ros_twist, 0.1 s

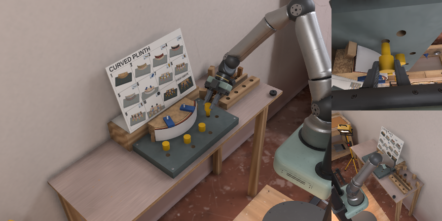R 482 174 947, 0 71 -70, -100 0 0, 28. Base. Camera -337 1166 1958, 58 -52 -63, -71 -70 -7

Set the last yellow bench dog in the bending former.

twist: {linear: {x: -0.008, y: 0.003, z: -0.021}, angular: {x: 0.00, y: 0.00, z: 0.00}}
gripper: {position: 0.000}
cmd_vel: {linear: {x: 0.000, y: 0.000}, angular: {z: 0.00}}
